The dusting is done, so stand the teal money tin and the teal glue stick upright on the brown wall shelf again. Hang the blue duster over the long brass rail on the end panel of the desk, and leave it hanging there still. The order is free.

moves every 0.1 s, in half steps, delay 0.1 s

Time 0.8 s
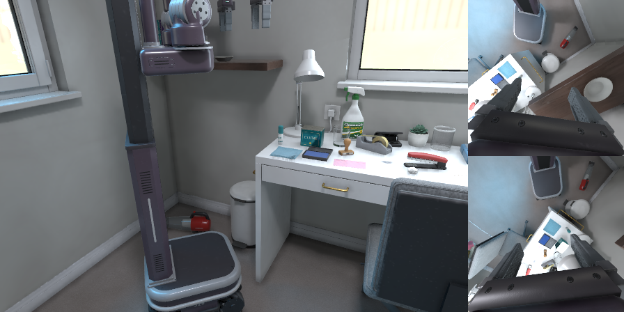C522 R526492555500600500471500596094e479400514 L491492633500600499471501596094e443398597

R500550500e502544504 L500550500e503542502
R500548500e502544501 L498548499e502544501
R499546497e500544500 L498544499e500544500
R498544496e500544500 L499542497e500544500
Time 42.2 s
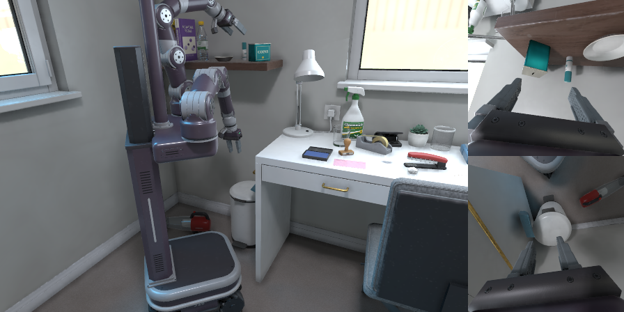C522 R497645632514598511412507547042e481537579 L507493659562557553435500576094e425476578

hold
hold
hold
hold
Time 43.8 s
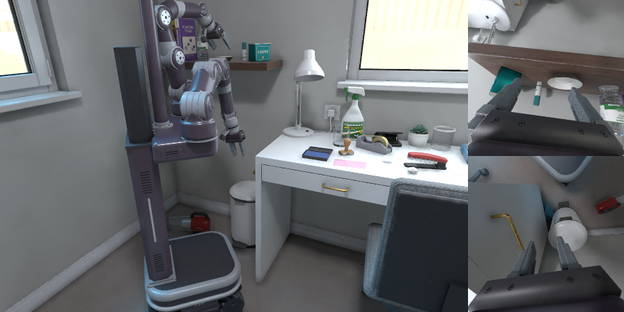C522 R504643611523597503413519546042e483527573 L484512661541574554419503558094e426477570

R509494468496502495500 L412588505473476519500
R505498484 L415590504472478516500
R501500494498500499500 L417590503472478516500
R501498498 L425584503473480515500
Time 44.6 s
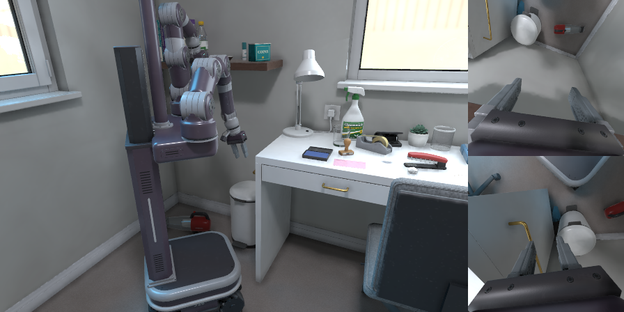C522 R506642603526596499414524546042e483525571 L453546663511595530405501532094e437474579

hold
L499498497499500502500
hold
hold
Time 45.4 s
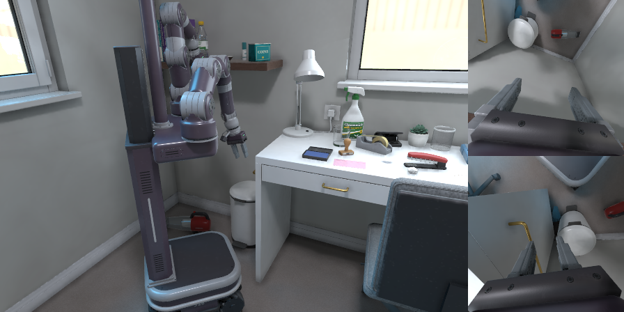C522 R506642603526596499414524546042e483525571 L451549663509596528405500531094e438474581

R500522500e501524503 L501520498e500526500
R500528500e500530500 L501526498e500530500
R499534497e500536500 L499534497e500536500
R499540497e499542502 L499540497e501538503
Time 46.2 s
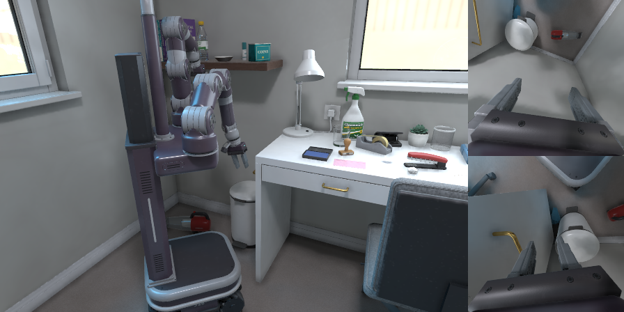C522 R506657603526596499414524546042e483539572 L451564663509596528405500531094e438487581

R498538499e500542500 L499538497e502540501
R501538498e500542500 L499538497e501540503
R501538498e500538500 L501536498e502540501
R501538498e500540500 L501538498e501540503
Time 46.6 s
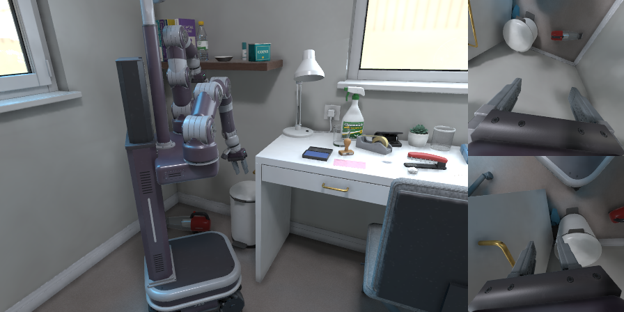C522 R506666603526596499414524546042e483547572 L451572663509596528405500531094e438495581

R499538497e500540500 L498538499e501540503
R500536500e500538500 L498536499e500540500
R500540500e499542502 L499538497e500540500
R499540497e499542502 L501540498e500540500
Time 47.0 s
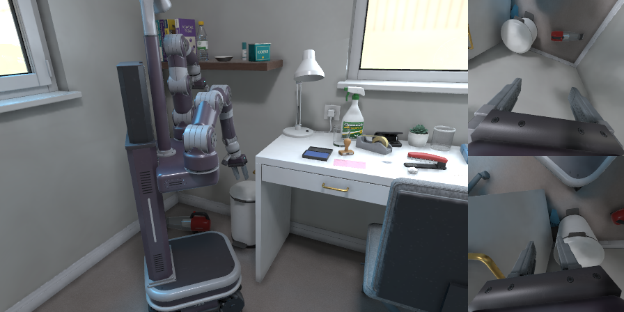C522 R506674604526596499414524546042e483556572 L451581663509596528405500531094e438504581

R499540497e500542500 L501540498e499540502
R500538500e500540500 L499538497e500540500
R500538500e500540500 L499538497e500540500
R499538497e500540500 L499538497e500540500
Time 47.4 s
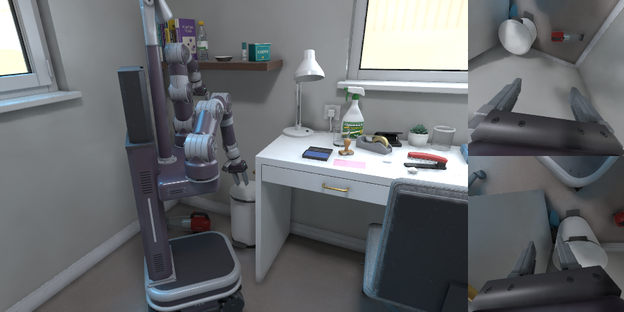C522 R506683604526596499414524546042e483564572 L451589663509596528405500531094e438512581

R499540497e500542500 L501538498e501540503
R500536500e500538500 L501534498e500540500
R500536500e500538500 L501536498e500540500
R501538498e500540500 L499538497e500540500
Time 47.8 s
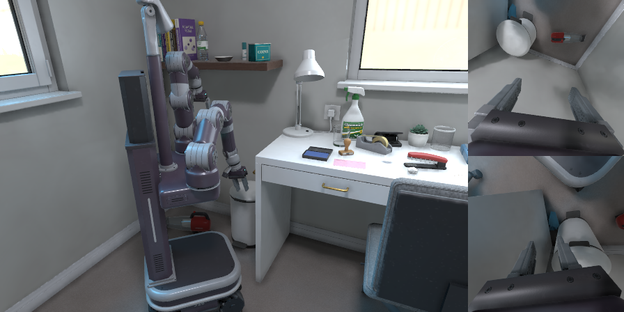C522 R506691604526596499414524546042e483573572 L451597663509596528405500531094e438520581

R501540498e500542500 L499540497e501540503
R500538500e500540500 L500538500e501540503
R498538499e500540500 L500538500e501540503
R499540497e500542500 L499538497e500540500
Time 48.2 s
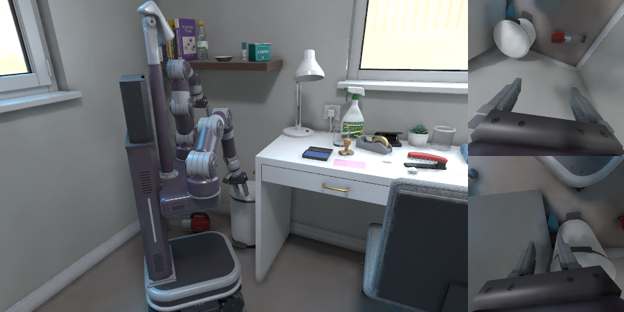C522 R506699603526596499414524546042e483581572 L451606663509596528405500531094e438529581

R501540498e500540500 L499538497e500540500
R500538500e500540500 L501538498e500540500
R500538500e500540500 L501538498e500540500
R500540500e499542502 L499540497e501540503
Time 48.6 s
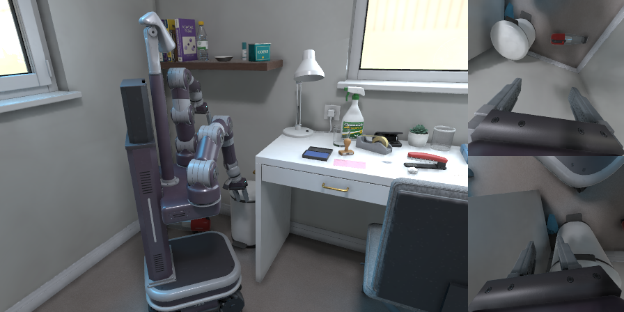C522 R506708603526596499414524546042e483590572 L451614663509596528405500531094e438537581

R501538498e500540500 L498538499e502538501
R499536497e500538500 L500536500e502538501
R500538500e500538500 L501536498e500540500
R500540500e499542502 L501538498e500540500
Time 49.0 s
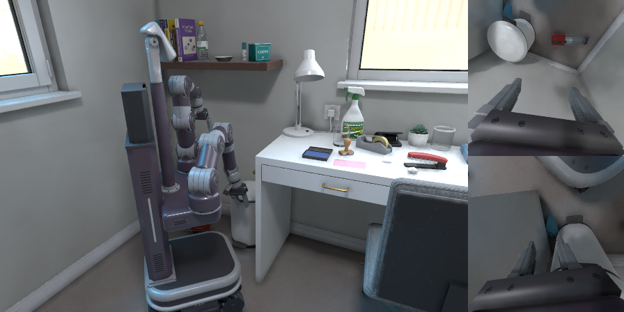C522 R506716603526596499414524546042e483598572 L451623663509596528405500531094e438546581

R500540500e500542500 L499540497e500540500
R498538499e500540500 L499538497e500540500
R499536497e500538500 L499536497e500540500
R501536498e500538500 L500536500e500540500
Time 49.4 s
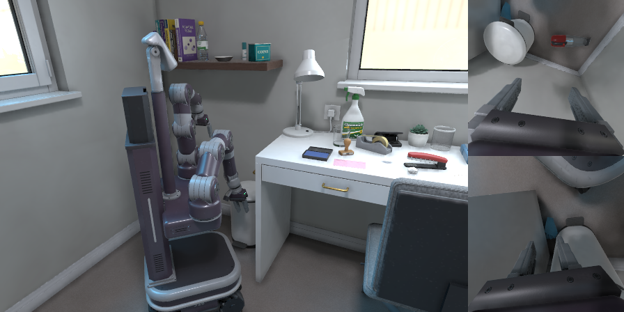C522 R506725603526596499414524546042e483606572 L451631663509596528405500531094e438554581

R500538500e500540500 L500538500e501540503
R500540500e500542500 L501540498e501540503
R500538500e500540500 L501536498e500538500
R501536498e500538500 L499536497e500538500
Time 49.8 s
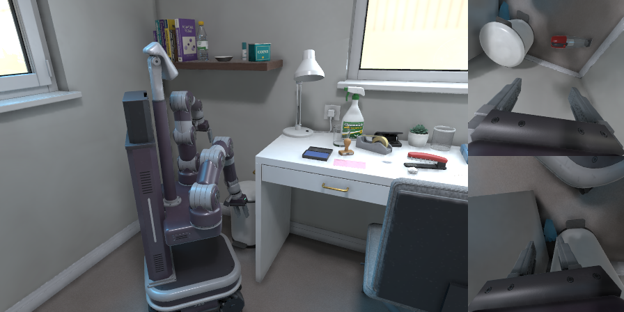C522 R506733603526596499414524546042e483615572 L451640663509596528405500531094e438562581

R499534497e500536500 L498534499e500538500
R500530500e498532499 L500528500e501538498
R500522500e499526497 L501522498e499536497
R500516500e499518497 L501516498e501526498
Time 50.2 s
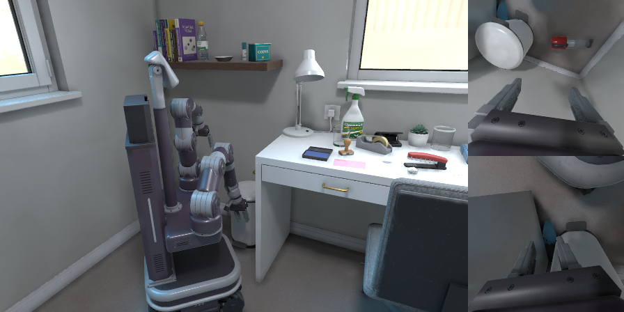C522 R506740603526596499414524546042e483622572 L451646663509596528405500531094e438570581

R500508500
hold
hold
L499502497
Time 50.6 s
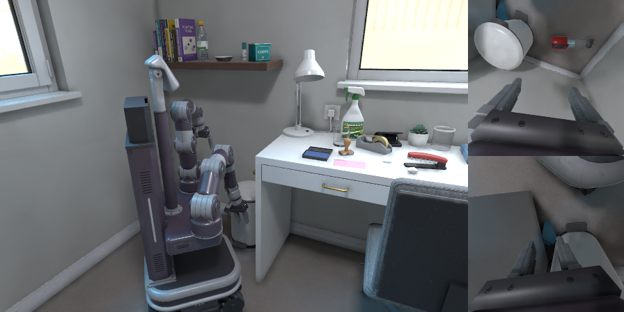C522 R506741603526596499414524546042e483624572 L451648663509596528405500531094e438574581

hold
hold
R500502500 L500500500
R500512500e500514500 L500510500e500514500
R500528500e500528500 L501526498e500530500
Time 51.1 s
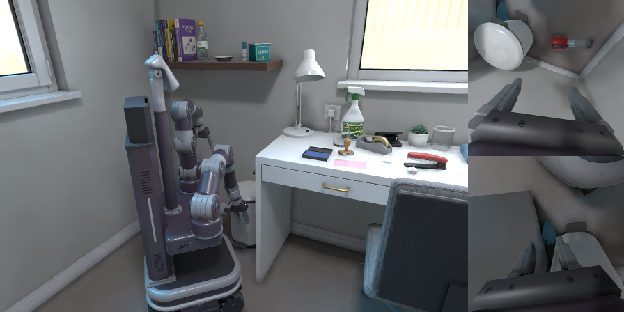C522 R506742603526596499414524546042e483625572 L451648663509596528405500531094e438574581

R499542497e500542500 L499542497e500540500
R501552498e501552503 L499552497e500540504
R500548500e501550503 L500550500e500540504
R498542499e499542502 L500540500e501540503
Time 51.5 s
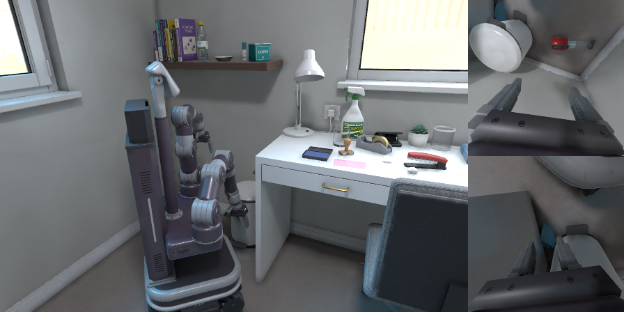C522 R506750603526596499414524546042e483633572 L451657663509596528405500531094e438581581

R498536499e500538500 L501536498e500540500
R501536498e500538500 L501536498e500540500
R501536498e500540500 L501536498e500540500
R500540500e500542500 L498538499e500540500
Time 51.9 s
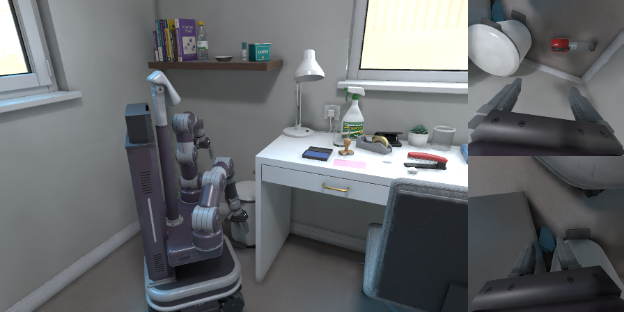C522 R506759603526596499414524546042e483641572 L451665663509596528405500531094e438589581

R500538500e500540500 L498536499e500540500
R500528500e499530497 L500526500e499540497
L501512498e499526497
hold
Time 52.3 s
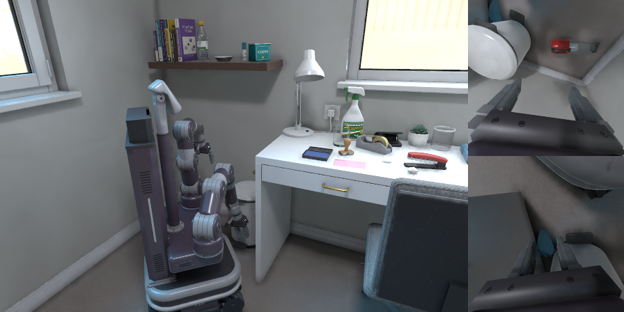C522 R506766603526596499414524546042e483649572 L451673663509596528405500531094e438598581

R500498500
hold
hold
R502502501500504500494
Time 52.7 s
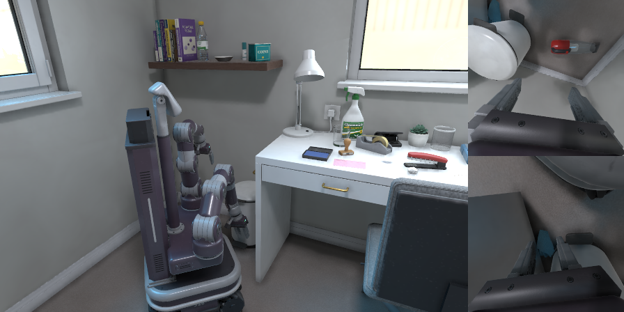C522 R506767603526596499414524546042e483649572 L451673663509596528405500531094e438599581

R506504501502510501500
R511508504506518501500
R515512506508526502500
R519518507508532502500
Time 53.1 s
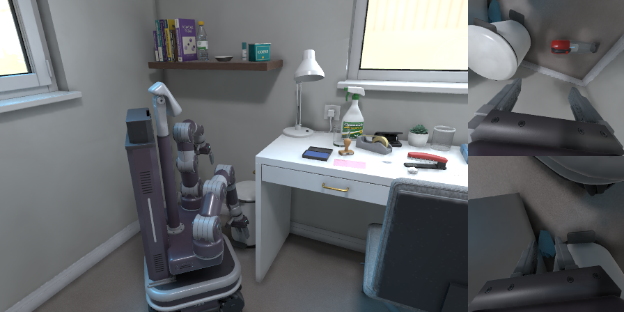C522 R508768604526597498418523552036e484651572 L451673663509596528405500531094e438599581

R521520508508536502500
R522522506511536502500
R524522507511536502500
R524526507512536500500
